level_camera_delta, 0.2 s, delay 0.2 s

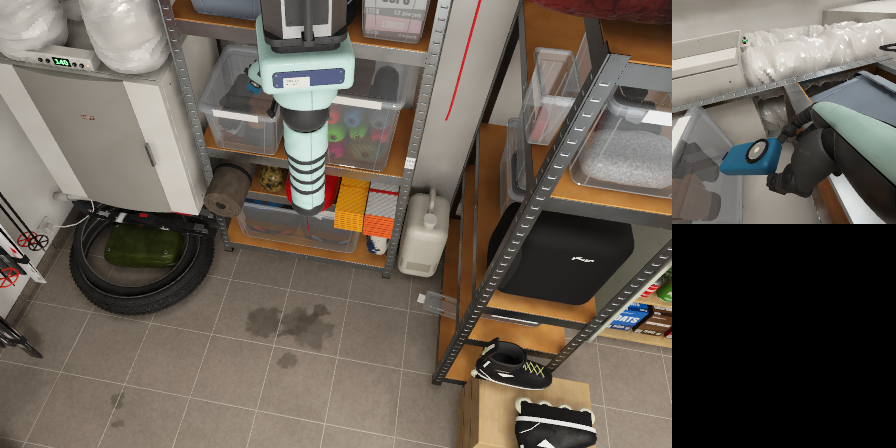R -218 1093 1375, -8 60 79, -81 -50 30, 29, tips 14 15 124, 23 75 126, 5 45 63, -12 43 56, -28 40 51. Base. Camera 2341, 2 81 58, 100 -3 0

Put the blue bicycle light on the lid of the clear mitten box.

R500500499500500500485t502513498i499487497m500500500r500500500l500500500 B528524538
